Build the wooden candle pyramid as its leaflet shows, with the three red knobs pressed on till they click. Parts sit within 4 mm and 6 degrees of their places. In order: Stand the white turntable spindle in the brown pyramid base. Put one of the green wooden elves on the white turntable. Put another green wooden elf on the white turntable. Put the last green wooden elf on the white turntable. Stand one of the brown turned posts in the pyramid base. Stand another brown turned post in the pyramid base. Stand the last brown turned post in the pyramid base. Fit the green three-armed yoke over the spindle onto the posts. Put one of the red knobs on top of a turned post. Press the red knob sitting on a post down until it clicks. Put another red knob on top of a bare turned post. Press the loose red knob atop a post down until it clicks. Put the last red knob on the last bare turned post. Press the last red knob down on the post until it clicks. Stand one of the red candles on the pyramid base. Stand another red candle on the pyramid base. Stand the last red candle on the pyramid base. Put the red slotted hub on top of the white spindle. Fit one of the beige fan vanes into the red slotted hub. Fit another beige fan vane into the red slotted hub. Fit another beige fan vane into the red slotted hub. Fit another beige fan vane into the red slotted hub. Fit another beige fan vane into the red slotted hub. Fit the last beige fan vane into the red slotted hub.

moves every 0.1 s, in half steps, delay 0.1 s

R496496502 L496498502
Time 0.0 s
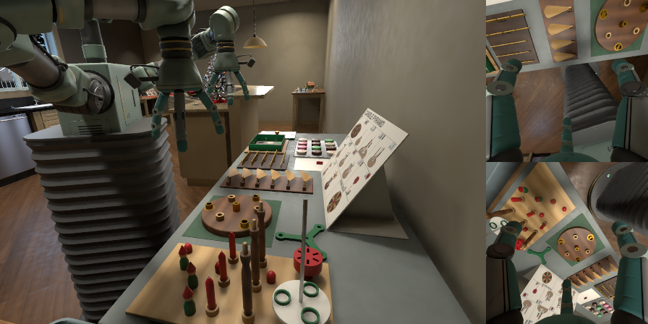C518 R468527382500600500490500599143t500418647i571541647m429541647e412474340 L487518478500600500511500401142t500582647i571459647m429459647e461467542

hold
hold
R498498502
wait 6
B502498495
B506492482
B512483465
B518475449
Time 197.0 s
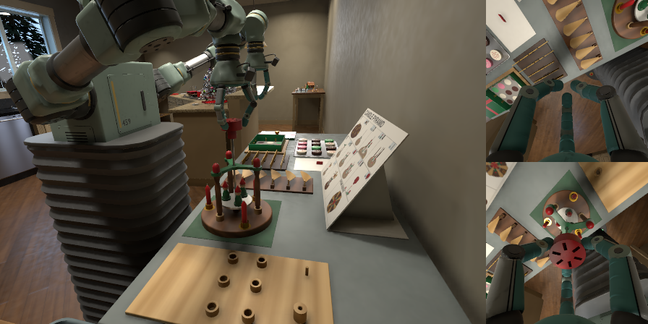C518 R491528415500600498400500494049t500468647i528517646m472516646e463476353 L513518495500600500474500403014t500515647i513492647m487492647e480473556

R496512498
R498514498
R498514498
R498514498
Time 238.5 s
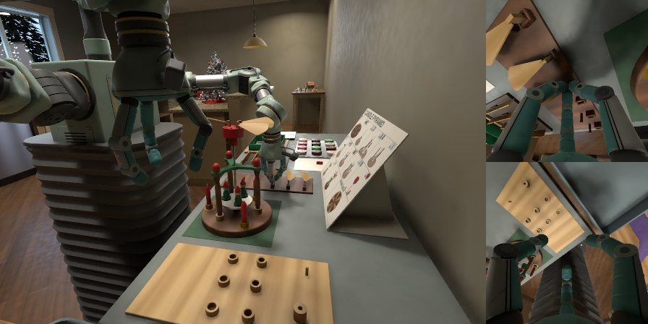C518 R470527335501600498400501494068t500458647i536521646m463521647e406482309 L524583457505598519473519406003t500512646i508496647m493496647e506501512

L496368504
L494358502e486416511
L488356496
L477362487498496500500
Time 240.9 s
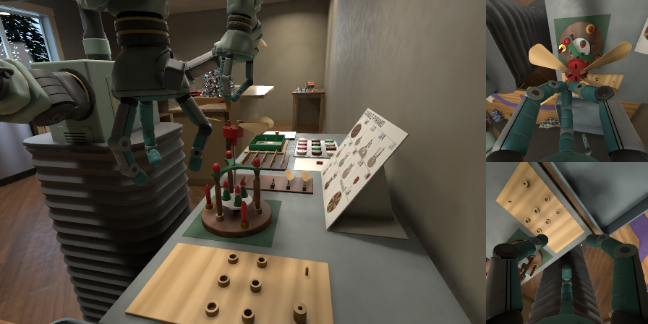C518 R469527335501600498400501494068t500458647i536521646m463521647e406482309 L491512416480598494595521524003t500512646i508496647m493496647e501477487

L498532498
L498526500
L498516502
L498512502
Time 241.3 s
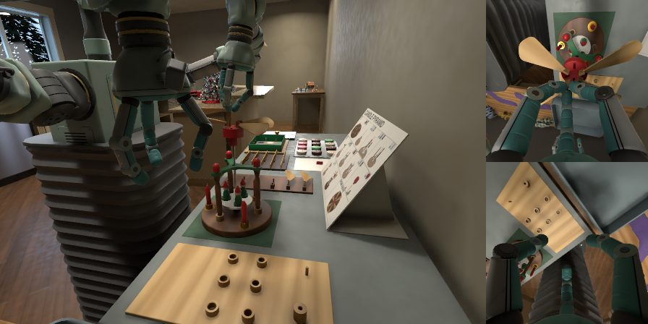C518 R470527335501600498400501494068t500458647i536521646m463521647e406482309 L491517415480598494594521526003t500512646i508496647m493496647e502480486

hold
hold
hold
hold
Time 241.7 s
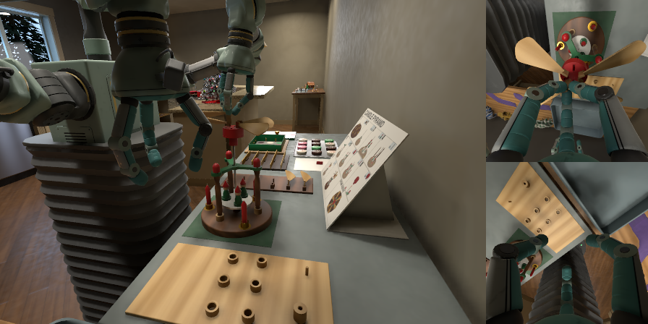C518 R470527335501600498400501494068t500458647i536521646m463521647e406482309 L491519415480598494594521526003t500512646i508496647m493496647e502481486

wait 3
L496500504500498500500
L494502502
L490506502500496500500
L488508502500494500500
L488508502
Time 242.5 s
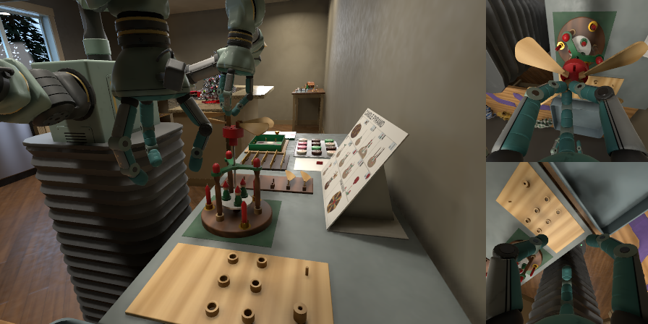C518 R470527335501600498400501494068t500458647i536521646m463521647e406482309 L490520415480598493594521527003t500512646i508496647m493496647e503482486

L492508500
L494508500
L496508498
L496508500
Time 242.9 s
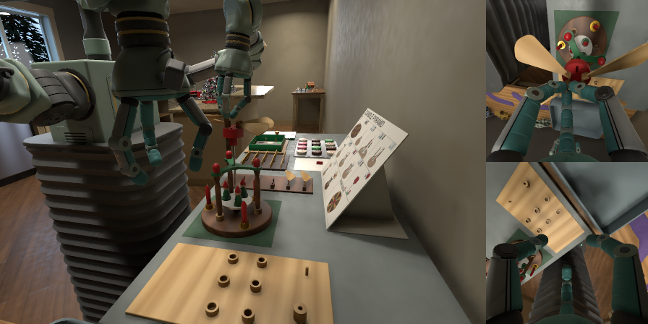C518 R470527335501600498400501494068t500458647i536521646m463521647e406482309 L489521415480598493593521529003t500512646i508496647m493496647e503483486

L498506502
L498508504
L498510506
L498512504500502500500
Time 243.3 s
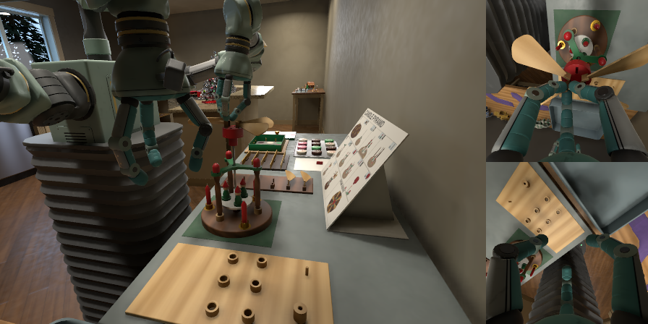C518 R470527335501600498400501494068t500458647i536521646m463521647e406482309 L489523414480598493593521529003t500512646i508496647m493496647e503485486

L498512504
L498514502
L498514502500502500500
L498510504
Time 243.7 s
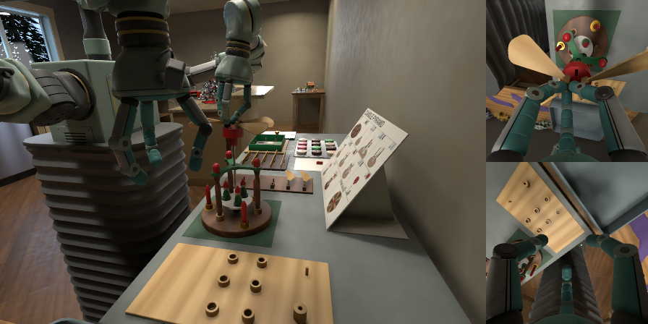C518 R470527335501600498400501494068t500458647i536521646m463521647e406482309 L489525415480598494594521528003t500512646i508496647m493496647e504486486

L498506504
Lt500502502
L498496502t500504503
L498496502t500505503i490502495
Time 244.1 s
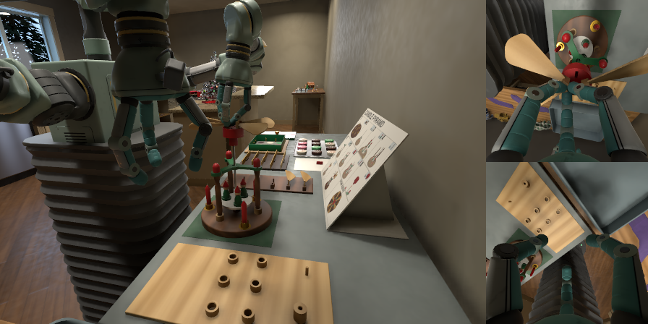C518 R469526335501600498400501494068t500458647i536521646m463521647e406482309 L489526415480598494594521527002t500510646i508496646m493496647e504486486

Lt500506503
Lt500507502i489501495
hold
hold
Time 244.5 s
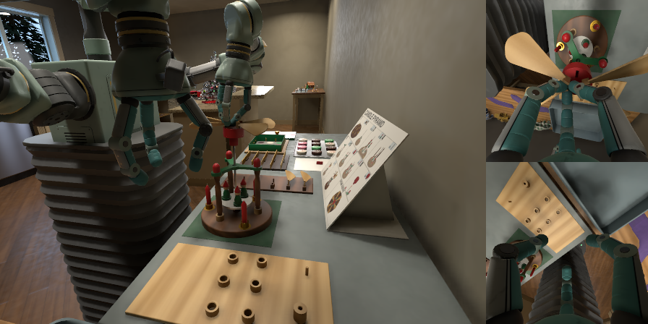C518 R470527335501600498400501494068t500458647i536521646m463521647e406482309 L489526414480598494594521527003t500512647i509498646m494497646e504486486

hold
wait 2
Lt500499500i493500497m507501497
Lt500499500i498500499m502500499
Lt500501500i501499500m499499500
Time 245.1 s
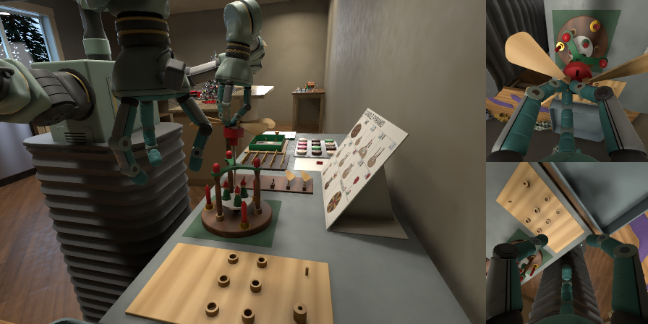C518 R470527335501600498400501494068t500458647i536521646m463521647e406482309 L489526414480598494594521527003t500512647i509498647m494497646e504486486

L498494504t500504500i502499500m498498500
L498476504t500506500i503498500m497498500
L500458510500502498500m497498500
L509452532498512498500i503498500m497498500
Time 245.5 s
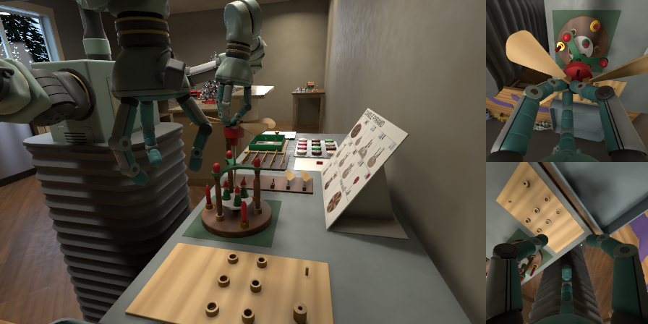C518 R470527335501600498400501494068t500458647i536521646m463521647e406482309 L489524415479598494594521527009t500516647i512497647m491496646e503484486

L522462557498524494500t500499500i501497500m497498500
L533496579496550492500m497498500
L537530589496572488500
L540558591496590488500i500499500
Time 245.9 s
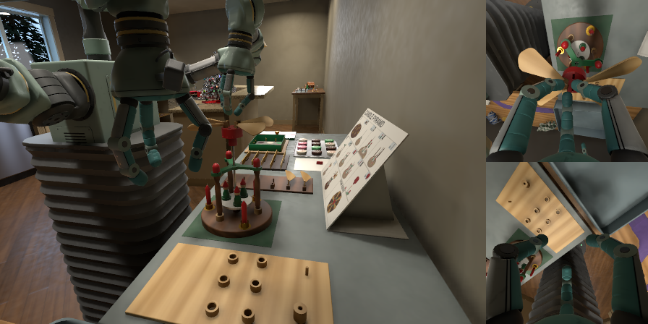C518 R469527335501600498400501494068t500458647i536521646m463521647e406482309 L493520422482598495597519512013t500516647i513494647m488494646e503480495

L541570586497598486500t500499500i500499500
L545576580498602488500
L549578576500602490500
L557578570502602492500
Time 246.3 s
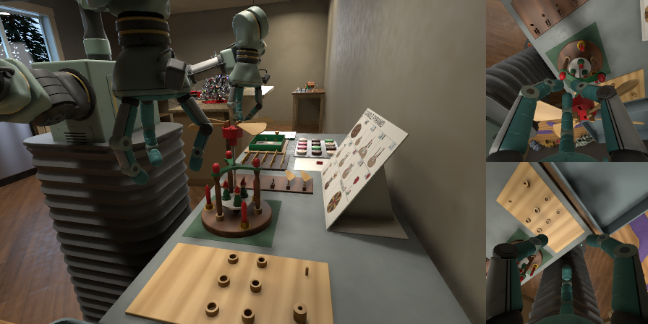C518 R470527335501600498400501494068t500458647i536521646m463521647e406482309 L500531436488599502592512462014t500515647i513493647m487493646e504482506

L562580564502602492500
L570580555504604494500
L576580549506604496500
L582578541508604498500
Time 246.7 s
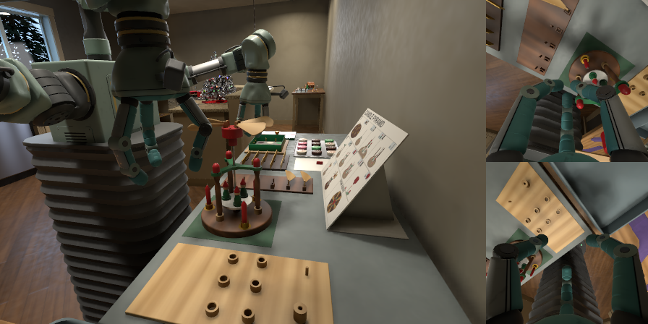C518 R470527335501600498400501494068t500458647i536521646m463521647e406482309 L510544445494599508559510420013t500515647i513493647m487493646e504484511

L585576533508602500500
L585576527510602502500
L585580525512600502500
L581588523510586502500
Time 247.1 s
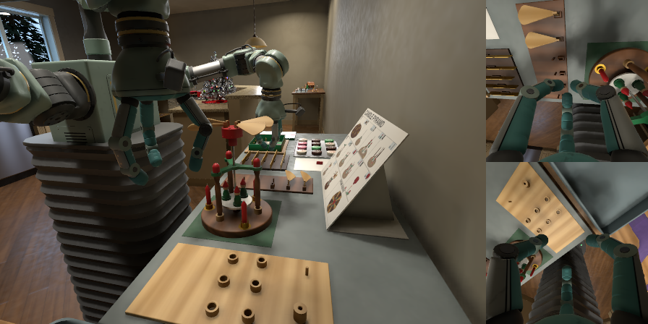C518 R470527335501600498400501494068t500458647i536521646m463521647e406482309 L523556450500599514508514401014t500515647i513493647m487493646e505487509

L573594521508566502500
L557596516506540502500
L539588513
L520570507
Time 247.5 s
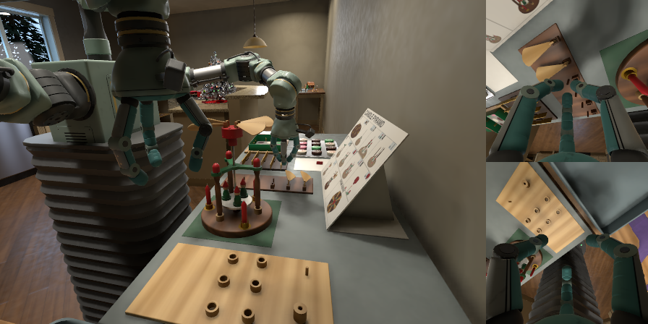C518 R470527335501600498400501494068t500458647i536521646m463521647e406482309 L535571453504598519474519405014t500515647i513493647m487493646e506495505

L508550506
L500526502
L498512502498500498500
hold
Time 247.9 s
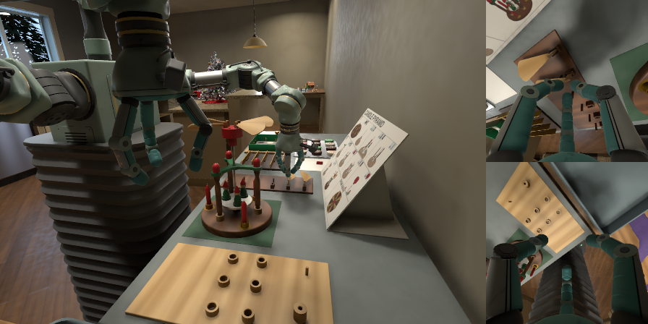C518 R470527335501600498400501494068t500458647i536521646m463521647e406482309 L537579454504598519472519406014t500515647i513493647m487493646e507499504

hold
hold
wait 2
L498512502
L498528502
